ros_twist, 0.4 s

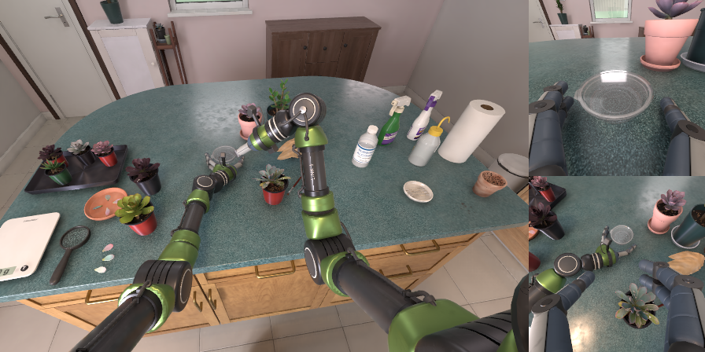R 677 -51 1138, 61 32 -73, 53 -84 8, 62, tips 0 -40 146, 12 39 147, -12 39 146. L 879 37 922, 97 -2 -24, -5 -99 -11, 126, tips 0 72 145, 12 -75 147, -12 -69 147. Camera 115 -12 1599, 68 -10 -72, -15 -99 0

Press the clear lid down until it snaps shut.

right_twist: {linear: {x: 0.000, y: 0.000, z: 0.000}, angular: {x: 0.00, y: 0.00, z: 0.00}}
right_gripper: {position: 0.062}
right_thumb: {thumb_x: 0.000, thumb_y: 0.000, thumb_z: 0.000}
right_index: {index_x: 0.000, index_y: 0.000, index_z: 0.000}
right_middle: {middle_x: 0.000, middle_y: 0.000, middle_z: 0.000}
left_twist: {linear: {x: -0.045, y: 0.002, z: 0.005}, angular: {x: 0.00, y: 0.00, z: 0.00}}
left_gripper: {position: 0.126}
left_thumb: {thumb_x: 0.000, thumb_y: 0.000, thumb_z: 0.000}
left_index: {index_x: 0.000, index_y: 0.010, index_z: 0.001}
left_middle: {middle_x: 0.000, middle_y: 0.000, middle_z: 0.000}
